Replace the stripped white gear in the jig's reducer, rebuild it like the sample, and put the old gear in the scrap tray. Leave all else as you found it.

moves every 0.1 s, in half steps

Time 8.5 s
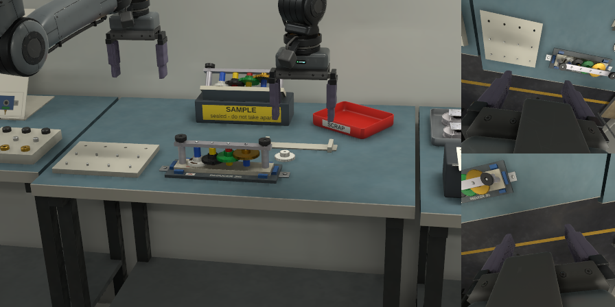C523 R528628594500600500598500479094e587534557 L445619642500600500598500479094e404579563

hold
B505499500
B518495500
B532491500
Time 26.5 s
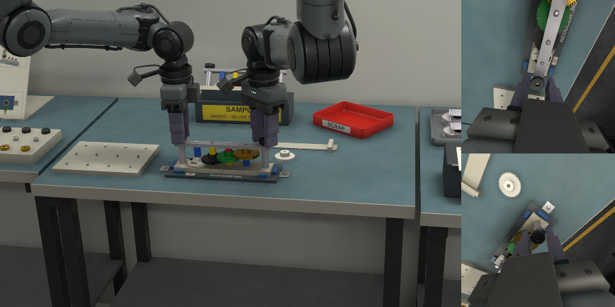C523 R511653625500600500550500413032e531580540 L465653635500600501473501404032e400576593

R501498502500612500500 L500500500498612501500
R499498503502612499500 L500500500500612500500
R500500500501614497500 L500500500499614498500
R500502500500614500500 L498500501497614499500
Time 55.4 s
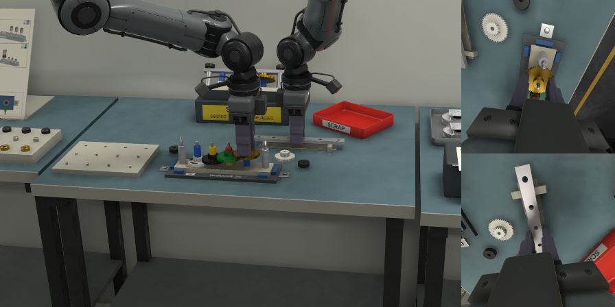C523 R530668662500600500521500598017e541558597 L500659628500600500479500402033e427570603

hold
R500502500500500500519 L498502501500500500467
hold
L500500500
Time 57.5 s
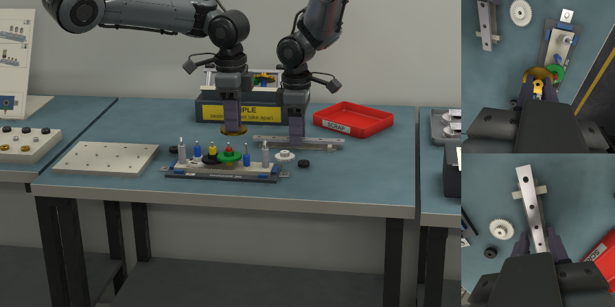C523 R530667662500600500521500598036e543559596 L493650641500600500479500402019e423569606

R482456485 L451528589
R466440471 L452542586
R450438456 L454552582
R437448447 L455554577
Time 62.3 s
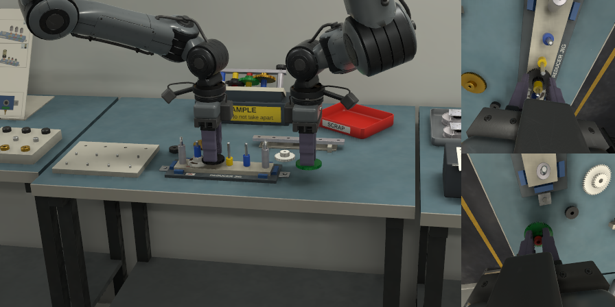C523 R532661615500600500521500598018e553576539 L482663632500600500479500402034e412572603

R500530500 L500502500
R500530500 L500500500
R500528500
R499524498
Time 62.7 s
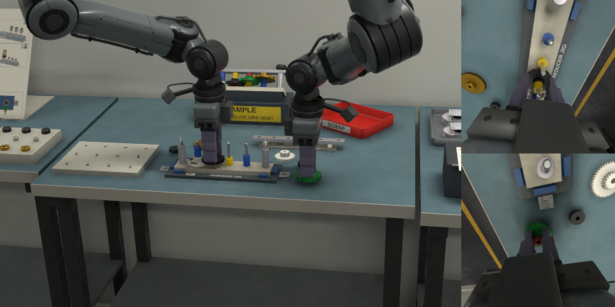C523 R532668615500600500521500598018e556575541 L482663632500600500479500402034e412572604

R500518500
R500510500
R500504500
hold
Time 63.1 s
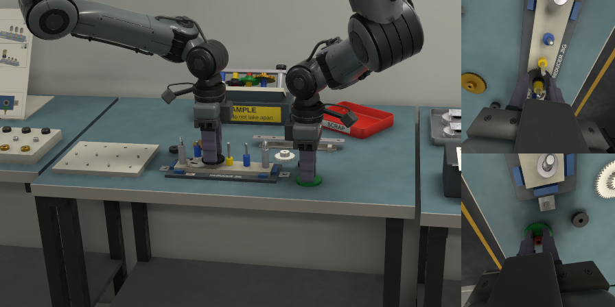C523 R532670615500600500521500598018e556575542 L482663632500600500479500402034e412572604

R500500500500500500516 L500500500500500500466
hold
hold
hold
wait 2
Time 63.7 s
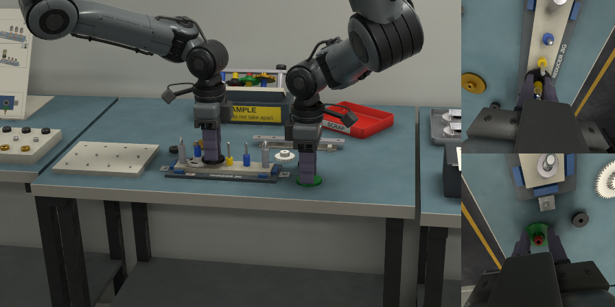C523 R532670615500600500521500598034e556575542 L482663632500600500479500402018e412572604

hold
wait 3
L500486500
R500496500 L502468499
R498486501 L502448499
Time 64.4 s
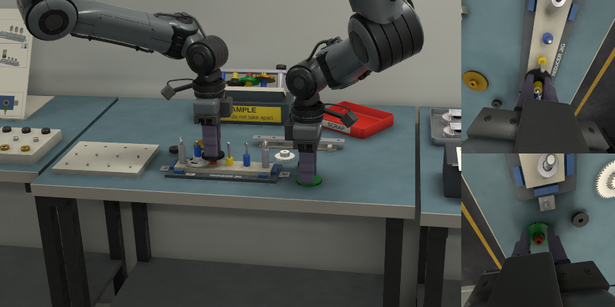C523 R532670615500600500521500598034e556575542 L482659632500600500479500402018e411572603

R498474501 L502436499
R494456501 L500444500
R486440504 L496462500
R465434512 L482482504
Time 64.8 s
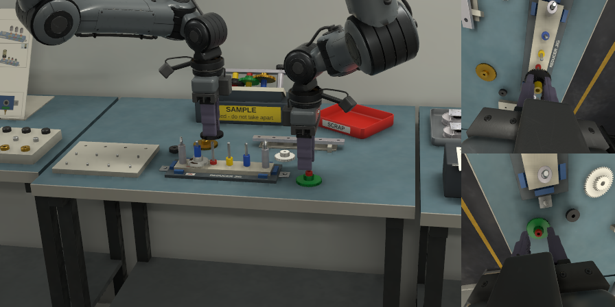C523 R531660615500600500521500598034e553576540 L482648632500600500479500402018e412574599

R442436519 L465496507
R421452525 L438500514
R411468526 L420500518
R407484529 L405500521
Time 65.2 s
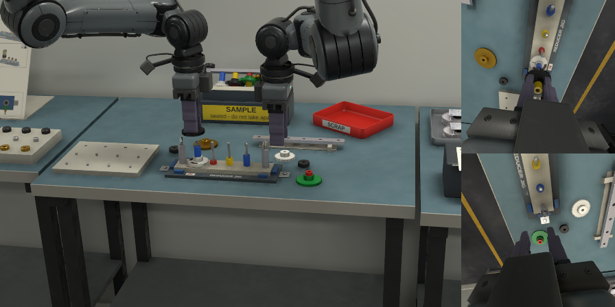C523 R515649620500600500521500598034e538579543 L470647635500600500479500402018e404574598

R407496531 L399500522
R407500531 L397500523
R407502529 L399502522
R407506529 L408500521
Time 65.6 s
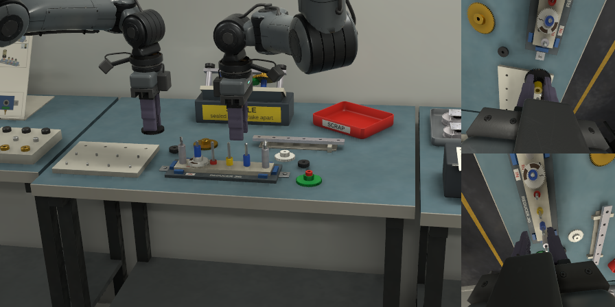C523 R494649627500600500521500598034e532579554 L447647640500600500479500402018e387572597

R410514529 L420500518
R420530526 L443500514
R434546519 L466500506
R461554512 L487500501
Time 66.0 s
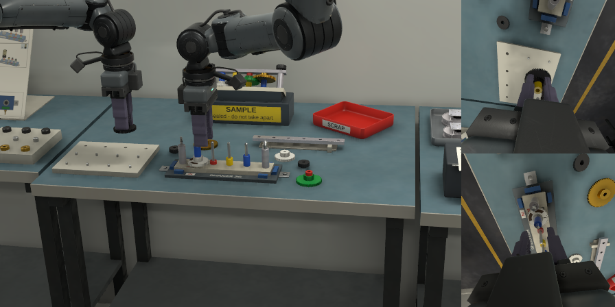C523 R477655633501600500521500598034e527576567 L434647643500600500479500402018e377569596

R481552507
R494540501
R500524500
R500512500
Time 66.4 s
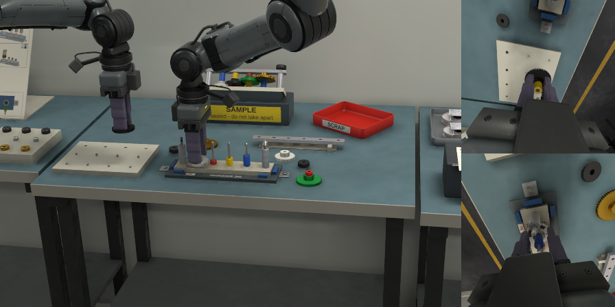C523 R474664633500600500521500598034e526574572 L434647643500600500479500402018e377569596

hold
hold
R500498500500500500466
hold
hold
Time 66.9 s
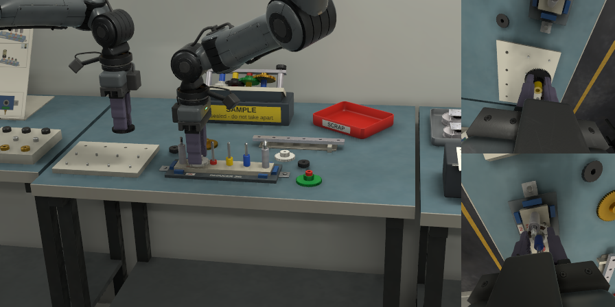C523 R474665634500600500521500598034e526574573 L434647643500600500479500402018e377569596

hold
hold
hold
hold
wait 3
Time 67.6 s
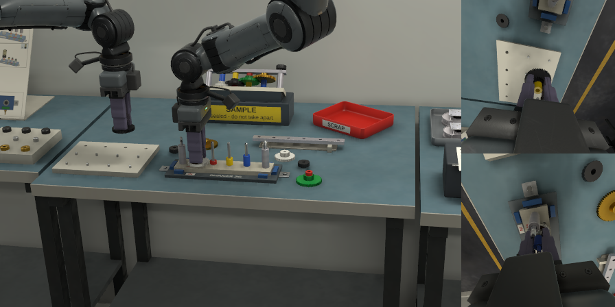C523 R474665633500600500521500598018e526574572 L434647643500600500479500402018e377569596

R500488500
R498472501
R500454500
R500440500
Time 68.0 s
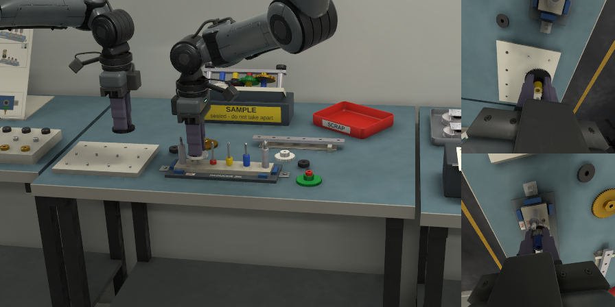C523 R474659634500600500521500598018e526575570 L434647643500600500479500402018e377569596

R500442500
R500456500
R505476504
R512494509
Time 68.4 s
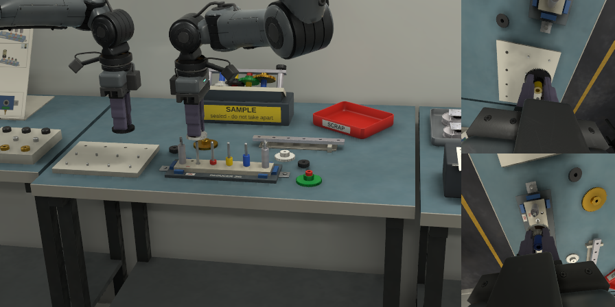C523 R474649634500600500521500598018e524576566 L434647643500600500479500402018e377569596

R527500521
R542502535
R559510546
R567520553
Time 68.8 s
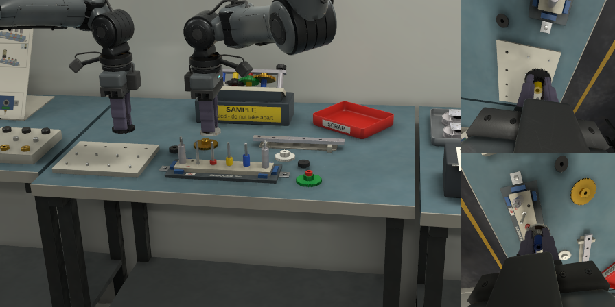C523 R483650641500600500521500598018e527575570 L434647643500600500479500402018e377569596

R564526550
R551528541
R533528527
R517528513
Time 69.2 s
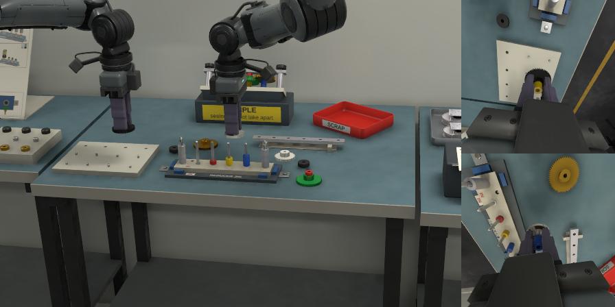C523 R495656650500600500521500598018e532572578 L434647643500600500479500402018e377569596

R506528506
R501530502
R500528500
R500528500
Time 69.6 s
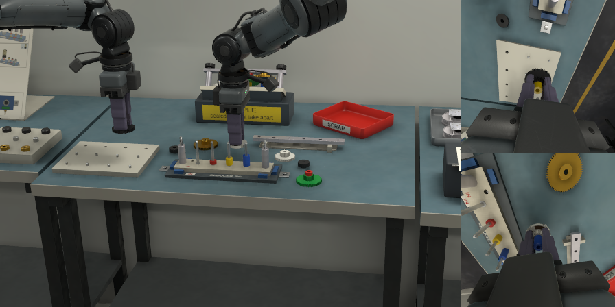C523 R495663651500600500521500598018e532570581 L434647643500600500479500402018e377569596

R499530498
R498528501
R498522501
R500516500500500500516
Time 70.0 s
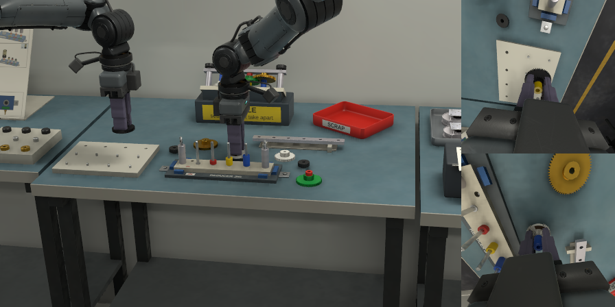C523 R495669651500600500521500598018e530569584 L434647643500600500479500402018e377569596

R502510499
hold
hold
hold
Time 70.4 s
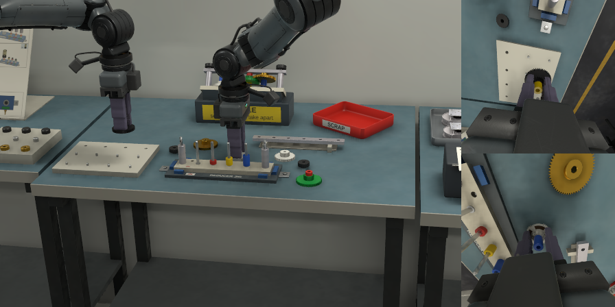C523 R495670650500600500521500598033e529568584 L434647643500600500479500402018e377569596

hold
hold
hold
R500486500
R502476499
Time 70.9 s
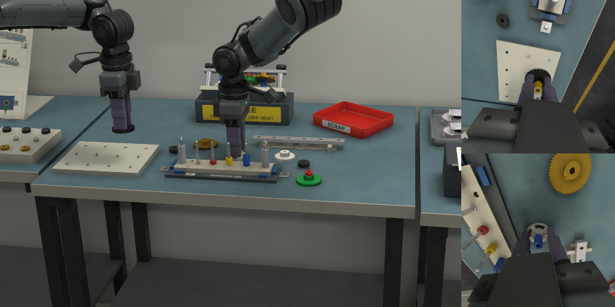C523 R495668651500600500521500598034e530569584 L434647643500600500479500402018e377569596

R512478497
R527484495
R555490494
R579498491
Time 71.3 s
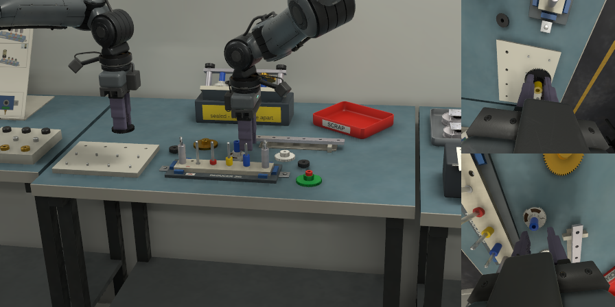C523 R504665650500600500521500598034e535570580 L433647643500600500479500402018e377569596

R590502490
R585500490
R564500494
R540500497
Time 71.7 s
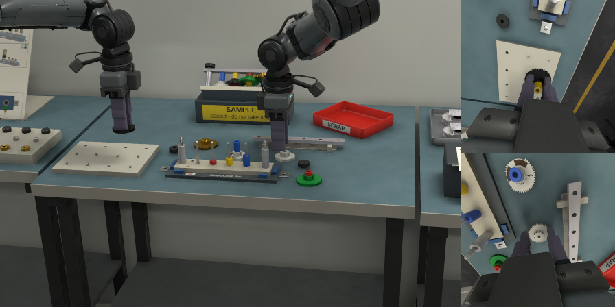C523 R520665648500600500521500598034e545571576 L434647643500600500479500402018e377569596

R516500500
R504502500
hold
hold
hold
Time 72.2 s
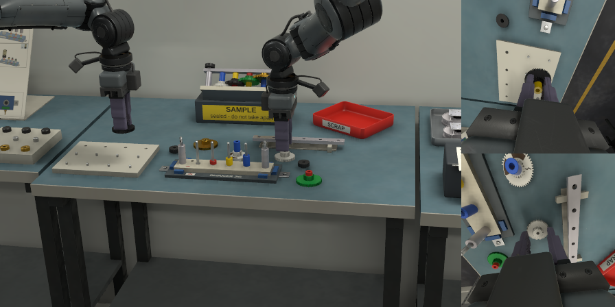C523 R522665648500600500521500598034e546571576 L434647643500600500479500402018e377569596

R499508498
R501518497
R501522497
R502520499
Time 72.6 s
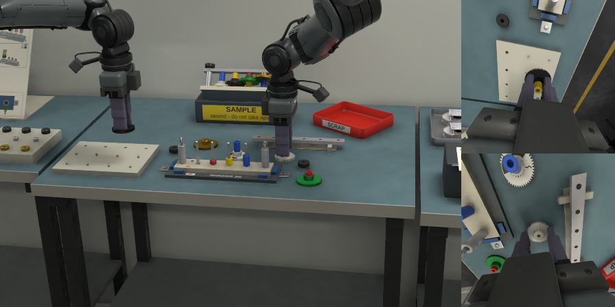C523 R522668647500600500521500598034e546570576 L434647643500600500479500402018e377569596

R500512500
hold
hold
R501500502500500500466
hold
